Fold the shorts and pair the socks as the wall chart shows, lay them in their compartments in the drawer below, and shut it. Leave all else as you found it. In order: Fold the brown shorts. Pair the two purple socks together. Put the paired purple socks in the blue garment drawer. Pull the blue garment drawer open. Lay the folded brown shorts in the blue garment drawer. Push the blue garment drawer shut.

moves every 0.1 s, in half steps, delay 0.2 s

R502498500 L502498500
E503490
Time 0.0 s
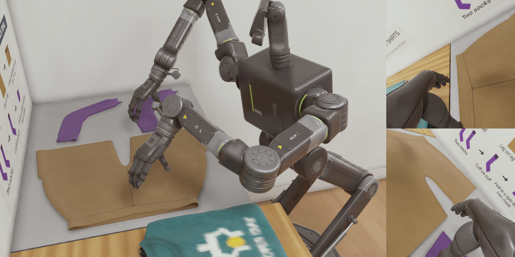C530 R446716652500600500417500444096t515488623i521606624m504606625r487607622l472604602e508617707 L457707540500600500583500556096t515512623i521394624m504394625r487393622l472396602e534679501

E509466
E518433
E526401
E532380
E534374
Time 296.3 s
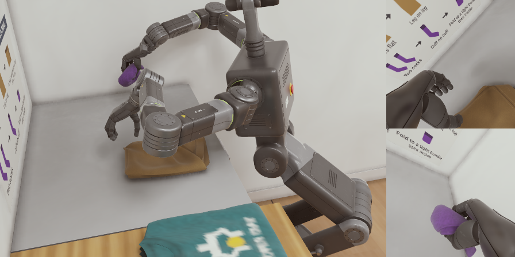C530 R424698707490599503404490528005t517543622i520564626m504561625r488558623l472559609e515651749 L432704597500600500600500497056t515489624i521417625m504417625r487417622l472415609e471660518

hold
hold
Rt502537477l500499500
Rm501485494r500497499
E502500
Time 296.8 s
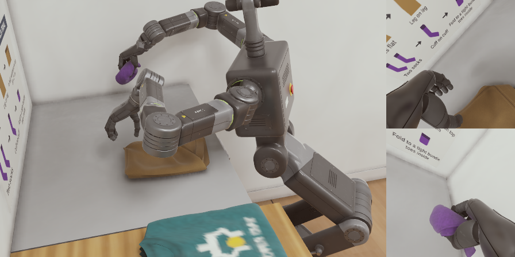C530 R422697708490599503405489528005t520542622i530561625m504562626r487558622l472558609e514651748 L432704597500600500600500497056t515489624i521417625m504417625r487417622l472415609e471660518

Rt502538476 E514499
Rl500499500 E537498
E567496
E598494
E625492
E645491
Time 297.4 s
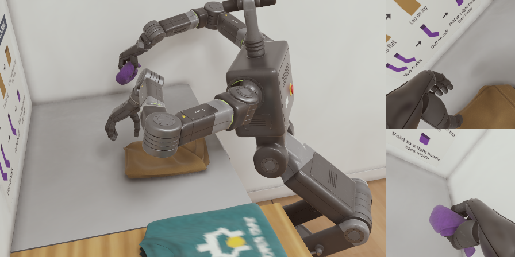C530 R422697708490599503405489528005t520542622i530561625m505562626r487557622l472557609e514652748 L432704597500600500600500497056t515489624i521417625m504417625r487417622l472415609e471660518

E658490
E662490
E658490
R503498500 E644491
E624492
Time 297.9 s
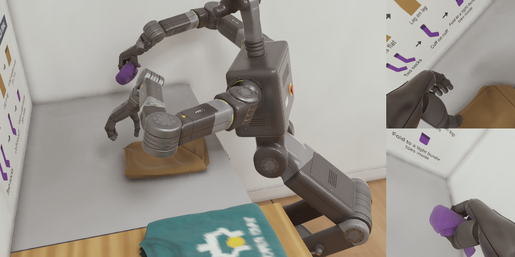C530 R422697708490599503405489528005t520542622i530561625m505562626r487557622l472557609e514652748 L432704597500600500600500497056t515489624i521417625m504417625r487417622l472415609e471660518

E597494
E564496
hold
hold
hold
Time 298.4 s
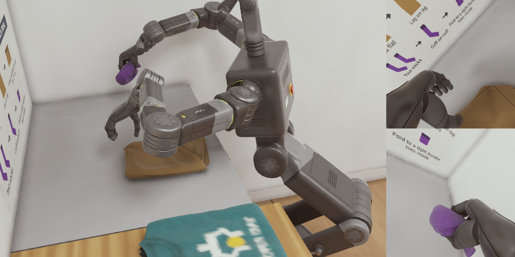C530 R422697708490599503405489528005t520542622i530561625m505562626r487557622l472557609e514652748 L432704597500600500600500497056t515489624i521417625m504417625r487417622l472415609e471660518

hold
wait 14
B499499500
B494497502
B488494503
B482491505
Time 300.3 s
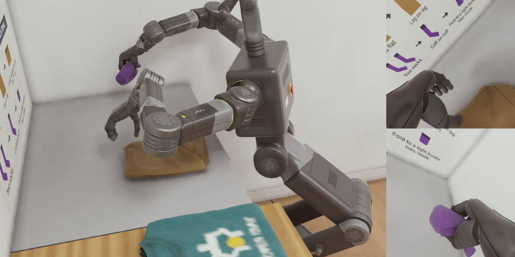C530 R423697708490599503405489528005t520542622i530561625m505562626r487557622l472557609e515652749 L432704597500600500600500497056t515489624i521417625m504417625r487417622l472415609e473660518

B475488506
B469485508
B464482510
B459479511
B454477512
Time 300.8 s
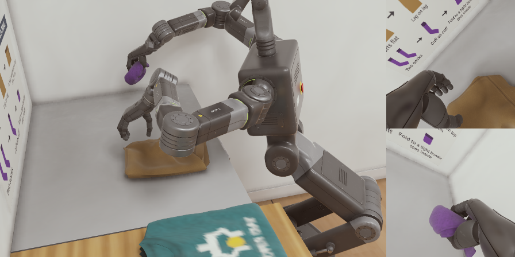C530 R433697707490599503404489526005t520542622i530561625m505562626r487557622l472557609e524651750 L444704597500600500600500499056t515489624i521417625m504417625r487417622l472415609e486660518

B450475513
B446473515
B443471515
B440469516
B438468516
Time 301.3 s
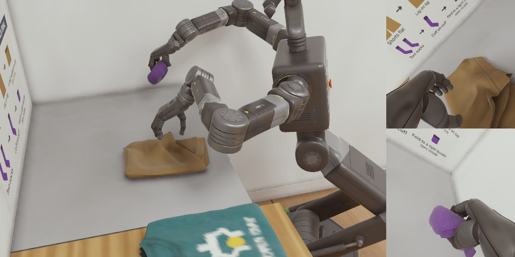C530 R460697706490599502403489521005t520542622i530561625m505562626r487557622l472557609e552651754 L478704596500600500600500504056t515489624i521417625m504417625r487417622l472415609e527660521

B436467517
B435467518
B434466518
B434467517
B436468517
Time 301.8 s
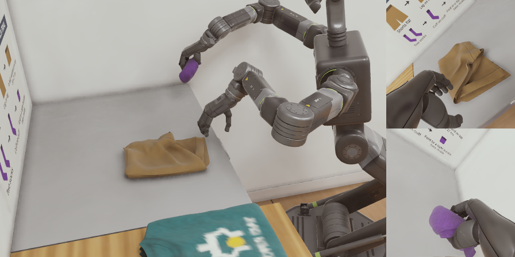C530 R493697707490599502402489515005t521542622i530561625m505561626r487557622l472557609e581652761 L517704599500600500599500511056t515489624i521417625m504417625r487417622l472415609e572660527

B438468517
B440469516
B442471515
B446473514
B449474514
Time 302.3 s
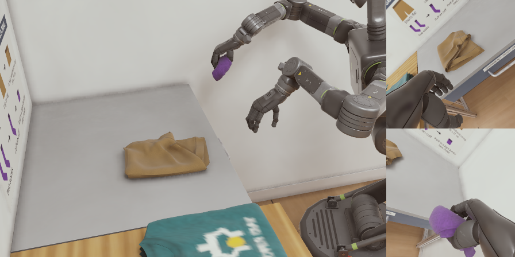C530 R525697710489599501401489508005t521542622i530561625m505561626r487557622l472557609e610652769 L556704604500600500599500517056t515489624i521417625m504417625r487417622l472415609e615660535

B454477512
B459479511
B464482510
B469484508
B475487506
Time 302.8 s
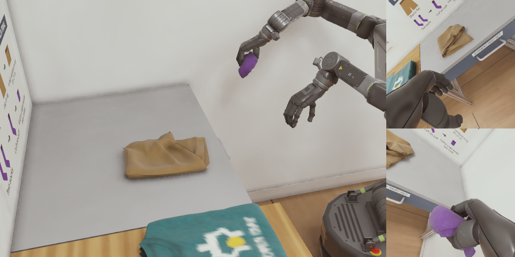C530 R550697713489599500401489504005t521542622i530561625m505561626r487557622l472557609e630652776 L586704609500600500598500521056t515489624i521417625m504417625r487417622l472415609e645660542

B481491505
B487494504
B493497502
hold
hold
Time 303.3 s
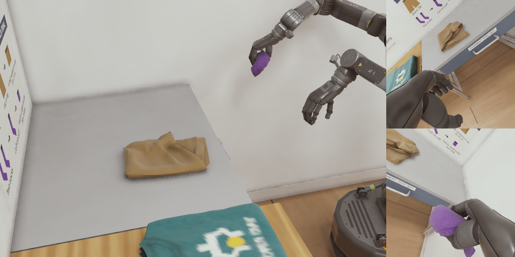C530 R560697715489599500401489502005t521542622i530561626m505561626r487557622l472557609e637652778 L598704611500600500597500523056t515489624i521417625m504417625r487417622l472415609e656660545

hold
hold
hold
hold
hold
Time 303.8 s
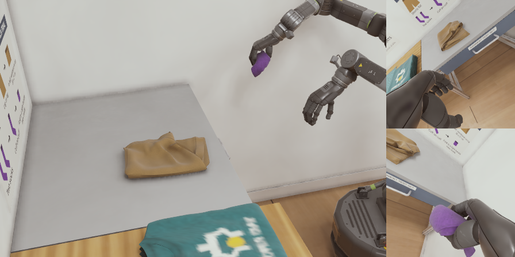C530 R560697715489599500401489502005t521542622i530561626m505561626r487557622l472557609e638652779 L598704611500600500597500523056t515489624i521417625m504417625r487417622l472415609e657660545

L487506509500500504500
L475512519498500508500t500499500i500501500r500501500l500501500
L469518524497500510500t501495500i500503500m500501500
L464518528497500512500t500498500i500502500m500502500r500502500l500501500
L460520528497500514500t500496499i500502500m500501500l500502500
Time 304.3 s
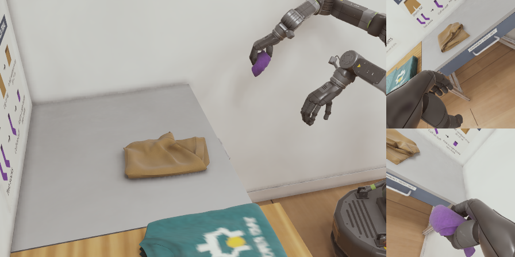C530 R560697715489599500401489502005t521542622i530561626m505561626r487557622l472557609e638652779 L594706613497600499597503523056t515488624i521418625m504417625r487417622l472415609e653660548

L458522530495502516500t501491499i500505500m500503500r500503500l500502500
L456526532495502516500t500499500i500501500m500500501r500502500
L452526533495500518500t500496500i500503500m500502500r500502500l500502500e454512536
L448528535497500518500t500504500i500499500m500502500e454512540
L448530537497500518500t500501500i500501500m500503500r500503500e454516544
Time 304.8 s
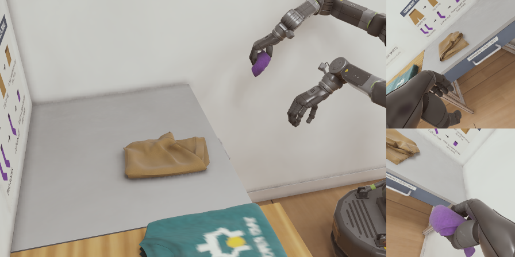C530 R560697715489599500401489502005t521542622i530561626m505561626r487557622l472557609e638652779 L582713621484599496596517522046t515481624i521422625m504419625r487420622l472418609e641663556

L446532537495500520500t500499500i500501500m500501500l500502500e456522542
R502498500 L444534537495502520500t500492500i500504500m500501500r500503500l500503500e457526546
L442536537495502520500t500499500i500501500e459528548
L442536535497500520500t500493499i500504500m500504500r500502500l500502500e461530550
L442538537497500522500t500503500i500501500m500502500e463536552
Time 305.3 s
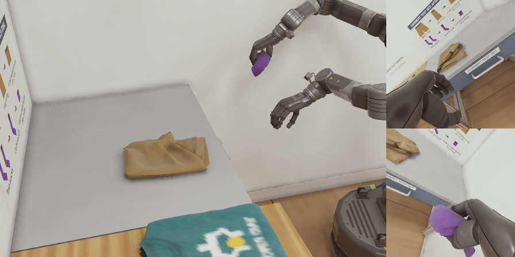C530 R560697715489599500401489502005t521542622i530561626m505561626r487557622l472557609e638651779 L566722631468594492592533521040t515478624i521425625m504422625r487424622l472421609e630668567

L442538537495500522500t500499500m500501500r500502500l500502500e465536554
L442538535495500520500t500493499i500504499m500501499e469538558
L444538533495500520500t500501500i500501500m500501500r500502500l500502500e473538557
L446536531497500520500t500496500i500503500m500502500e477538557
L448538531497500520500t500504501i500500501r500502500l500501500e479542559
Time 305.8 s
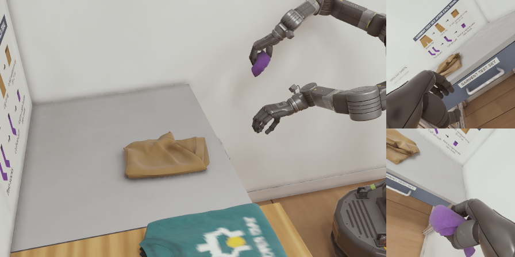C530 R560697715489599500401489502005t521542622i530561626m505561626r487557622l472557609e638651779 L550732640452587489585550519033t515474623i521428625m504425625r487426622l472424609e621677582

L448536529497500518500t500499500m500500501l500501500e483540559
L450534527497500516500t500494499i500503500m500502500l500502500e487540559
L453530525497500516500t500501500i500501500m499500500r500501500e491538560
L457532524497500516500m500503500r500501500
L461530520497500516500m500503500l500501500
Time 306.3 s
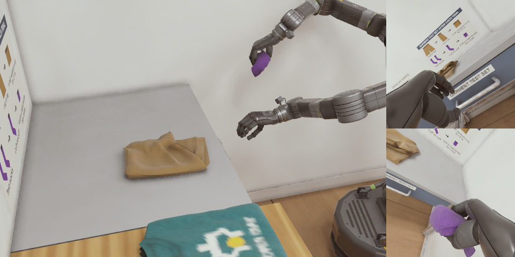C530 R560697715489599500401489502005t521542622i530561626m505561626r487557622l472557609e638651779 L535742649439578486576563517029t515473623i521430625m504427625r487428622l472426609e617687598

L463528518497500514500t500501501i500501500r500501500l500501500
L467524516497500512500t500498500i500502500m500500499
L473518513497498510500t500492499i500505499m500501500
L484508507t499500500i500499500
L496500502500500502500t500502500i500498500
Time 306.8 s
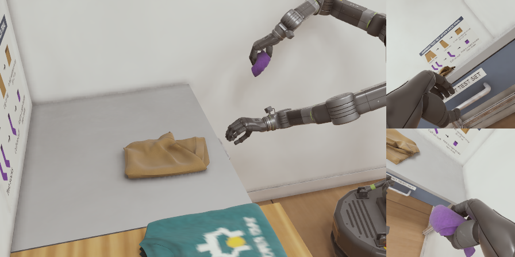C530 R560697715489599500401489502005t521542622i530561626m505561626r487557622l472557609e638651779 L524750655430569484568572515030t515475624i521431625m504429625r487429622l472427609e618697611

hold
L502498496
hold
L498502498
L494504496
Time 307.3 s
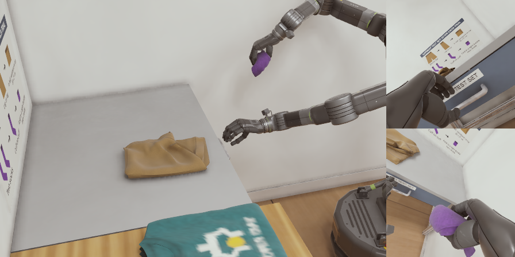C530 R560697715489599500401489502005t521542622i530561626m505561626r487557622l472557609e638651779 L523750655429568484567573515031t515476624i521430625m504430625r487430622l472427609e618698613

L494506496
L494504498i500501500r500501500l500501500
L494506498
L494504496
L494506496
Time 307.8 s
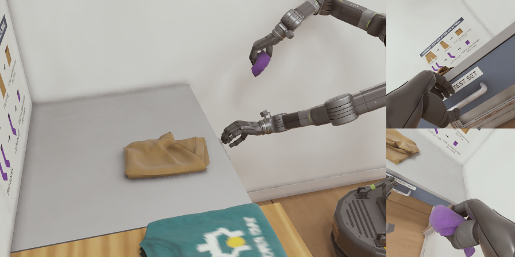C530 R560697715489599500401489502005t521542622i530561626m505561626r487557622l472557609e638651779 L521752655429568484567573515030t515476624i521431625m504430625r487430622l472428609e618699615

L494506498
L494506498
L494506496
L494506496
L494504496
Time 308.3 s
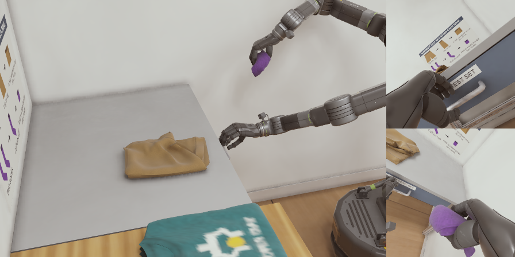C530 R560697715489599500401489502005t521542622i530561626m505561626r487557622l472557609e638651779 L519755654429568484567573515030t515476624i521431625m504430625r487430622l472428609e619701617

L494504498
L494506498
L494506496
L494504496
L494504498
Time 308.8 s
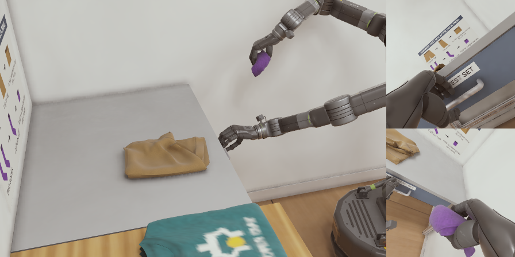C530 R560697715489599500401489502005t521542622i530561626m505561626r487557622l472557609e638651779 L517757654429568484567573515030t515476624i521431625m504430625r487430622l472428609e620703620

L494504498t500496500i500503500m500501500
L494506496t500501500i501500500m500501500
L494506496t500496500i500502500m500501500
L496506498t500501500i500499500
L498502496m500499500
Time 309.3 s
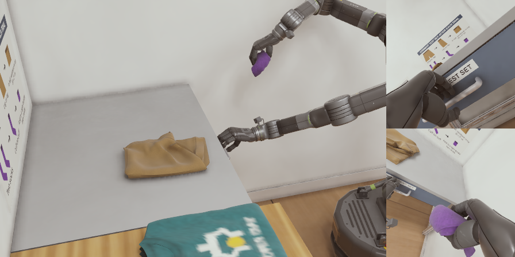C530 R560697715489599500401489502005t521542622i530561626m505561626r487557622l472557609e638651779 L514759653429568484567573515028t515475624i521432625m504432625r487430622l472428609e621706625

Lm500497501
Li500499500
Lm500496501
Lt500499500i500502500m500499501r500502500l500502500
Lt500498500i500502500r500503500l500503500
Lt501489498i500506499m500502500
Lt502479494i499511497m500505498
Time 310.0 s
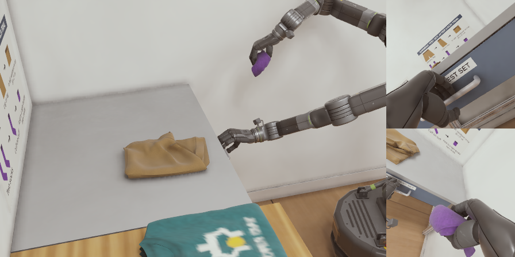C530 R560697715489599500401489502005t521542622i530561626m505561626r487557622l472557609e638651779 L514760653428568483566573515026t515474624i521433625m504434625r487432622l472430609e622706626

Lt502477492i499512496m500506498r500503500l500504500
Lt502477490i499513495m500508497r500503500
Lt502485494i500508498m500505499r500506500l500506500
Lt501489496i500505499r500506500l500506500
Lt499514505i501492503m500494503r500500499l500501500
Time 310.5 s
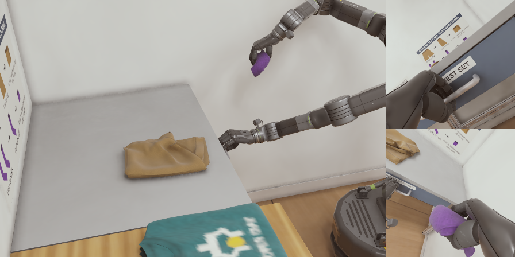C530 R560697715489599500401489502005t521542622i530561626m505561626r487557622l472557609e638651779 L514761653429568484567573515000t516456619i520445622m504443622r487437622l472435609e622707626

Lt499517505i501491503r500497500l500497500
Lt499511504i501493503m500496502r500501500l501500500
Lt500496499i500501500m500501500r500502501l500501500
Lt502482495i499508498m500505499r500502500
L502498498t500498500i500502500m500502500
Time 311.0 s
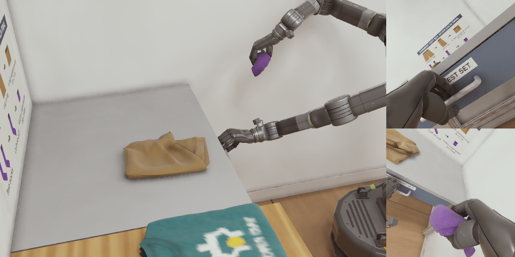C530 R560697715489599500401489502005t521542622i530561626m505561626r487557622l472557609e638651779 L514760653429568484566573515015t515468624i521438625m504438625r487439622l473437610e622706626

Lt500495499i500502500r500503500l500504500
Lt502484493i500508497m500503498
Lt504467483i499518492m500509496r500504500l500504500
Lt504471484i499515493r500503500
Lt504476487i499512495m500505499
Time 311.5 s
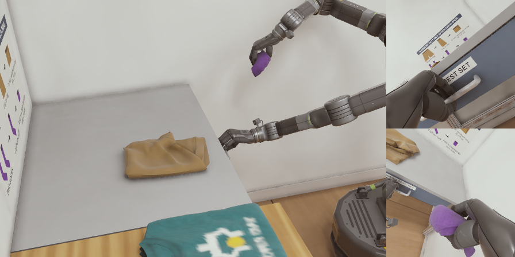C530 R560697715489599500401489502005t521542622i530561626m505561626r487557622l472557609e638652779 L514761653429569484567573515000t516456621i521447623m504444623r487443622l472441610e622707626

Lt504481491i499510496m500501500r500502500l501502500
Lt503486495i500507498m500499501r500502500
Lt504477488i500512495m501502499l501503499
Lt506467479i499518491m501505497l501504499
hold
Lt507466478i498518491m500506498r500502500
hold
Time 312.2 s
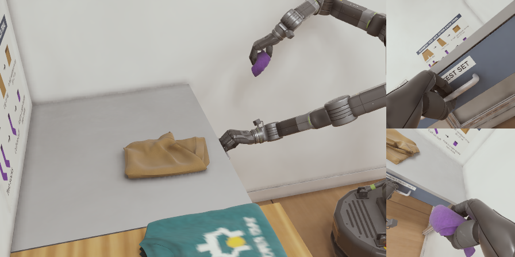C530 R560697715489599500401489502005t521542622i530561626m505561626r487557622l472557609e638651779 L514761653429568484567573515000t515454621i522448623m505448622r487446622l472443610e622707626

Lt507467479l501504499
Lt507466478i499519490m500506497
Lr500501500
hold
L502486496
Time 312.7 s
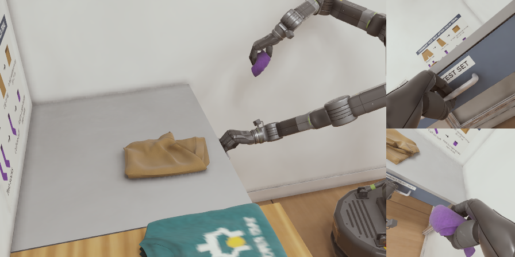C530 R560697715489599500401489502005t521542622i530561626m505561626r487557622l472557609e638651779 L514761653429568484567573514000t514454621i521449623m504449622r487448622l472443610e622707626

L506486496
L510486499
L514486501t507466478l501505498
L516486501i498519490
L516486501
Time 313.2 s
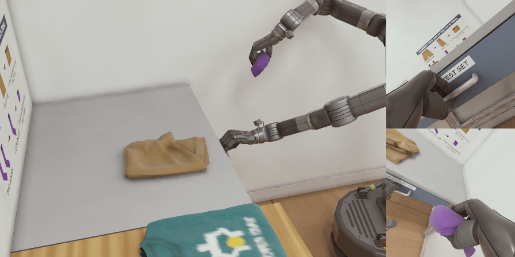C530 R559698715489599500401489502005t521542622i530561626m505561626r487557622l472557609e638651779 L515761654429568484567573514000t514454621i522449623m504450622r487449622l472442610e621706624

L516486501
L516486499
L514486499
L514486501
L514486501
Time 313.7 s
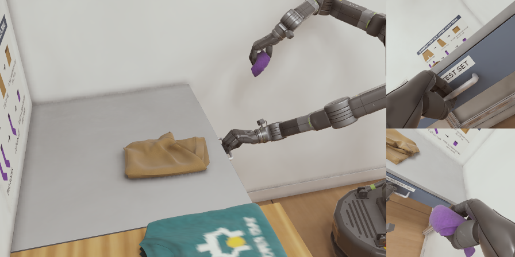C530 R560697715489599500401489502005t521542622i530561626m505561626r487557622l472557609e638651779 L518761654429568484567573514000t514454621i521448624m504450622r487449622l472442610e621706620

L512486499m501506497
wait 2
Ll501504499
L504486498
L514486501
L526486503502498502500l501505499
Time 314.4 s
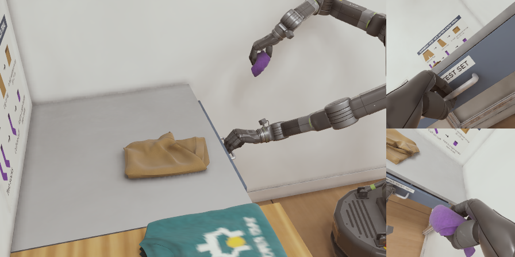C530 R560697715489599500401489502005t521542622i530561626m505561626r487557622l472557609e638651779 L520761655429568484567573514000t514454621i521448624m504450622r487449622l472442610e621705619

L536488506500498504500t508465478
L542488508500496504500
L546490509r500501500
L547490511l501506498
L549490511
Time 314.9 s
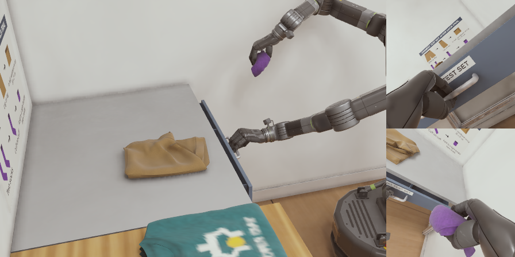C530 R560697715489599500401489502005t521542622i530561626m505561626r487557622l472557609e638651779 L527761656428567483565574515000t514454621i521448624m504450622r487449622l471442610e621706615

L553492513500500502500
L557492513
L559492513
L561494515i499520489
L561494515
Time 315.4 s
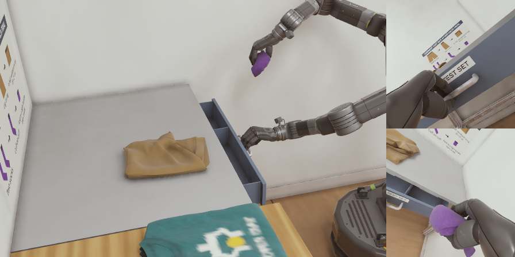C530 R560697715489599500401489502005t521542622i530561626m505561626r487557622l472557609e638651779 L540761659427566483565575514000t514454621i521448624m504450622r487450622l471442610e622707609

L561494515
L561496515t508465477
L559496515
L559496515500500500500
L557496515
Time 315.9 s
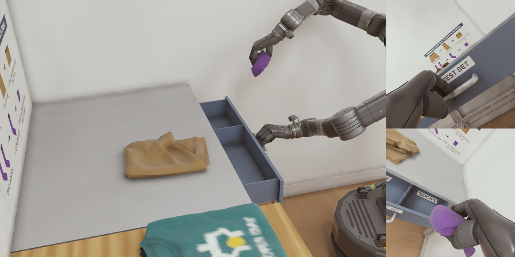C530 R560697715489599500401489502005t521542622i530561626m505561626r487557622l472557609e638651779 L555762663427566483565575514000t513453621i520448624m504449622r487450622l471441610e624710607

L555498515
L553498515
L551498515
L547498515
L543498514
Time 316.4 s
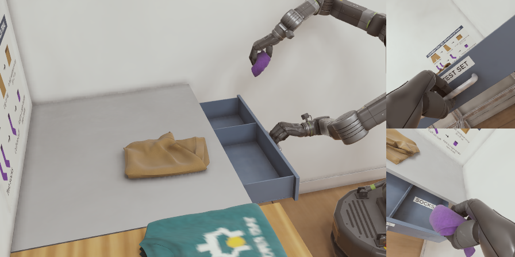C530 R560697715489599500401489502005t521542622i530561626m505561626r487557622l472557609e638651779 L569762666427566484564575514000t513453621i520448624m504449622r487450622l471442610e626714607

L539498512
L533498512
L524500509
hold
hold
